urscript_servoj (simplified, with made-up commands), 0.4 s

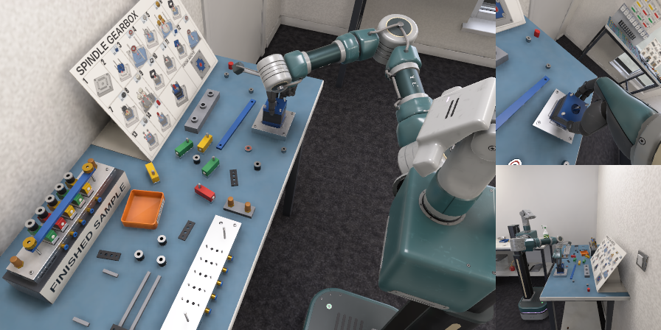R joints 124 66 -123 111 -107 108 -53, 465 -385 93, 0 1 -100, 0 -100 -1, 53, tips 15 12 124, 23 79 125, 6 80 125, -10 43 56, -22 42 51. Torso joints 601. Base. Camera 256 467 915, 20 -58 -79, -94 -33 0
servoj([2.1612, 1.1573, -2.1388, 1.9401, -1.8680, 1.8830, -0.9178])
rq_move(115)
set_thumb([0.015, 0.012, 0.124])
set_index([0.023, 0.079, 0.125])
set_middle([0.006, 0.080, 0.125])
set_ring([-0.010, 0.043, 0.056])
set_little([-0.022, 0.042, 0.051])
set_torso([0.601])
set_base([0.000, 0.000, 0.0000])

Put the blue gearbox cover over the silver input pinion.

servoj([2.1577, 1.1561, -2.1395, 1.9398, -1.8696, 1.8806, -0.9155])
rq_move(100)
set_thumb([0.015, 0.010, 0.124])
set_index([0.023, 0.082, 0.125])
set_middle([0.006, 0.083, 0.125])
set_little([-0.021, 0.042, 0.051])
